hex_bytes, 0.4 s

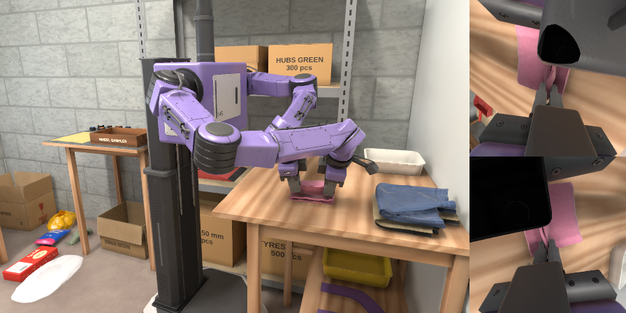R 271 356 878, 0 86 50, 24 -49 84, 7. L 178 352 899, 27 87 41, -24 47 -85, 10. Base. Camera 393, 0 28 96, 100 1 0

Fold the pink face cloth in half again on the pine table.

7FC7E880D800800800EAB7FD81B81380F8047FFF28800800800
